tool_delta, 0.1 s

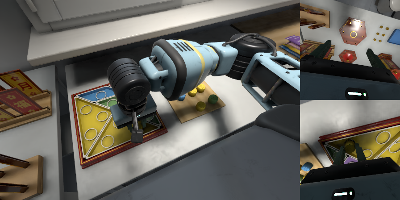R -42 407 184, 0 100 0, -92 0 -40, 32. L -618 147 -51, 0 100 0, -92 0 -39, 110. Base. Head -23 55. Camera 455, 0 82 57, 100 0 0

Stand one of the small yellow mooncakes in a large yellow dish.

R500500504500500500515 L500500500 B500500500 E500500
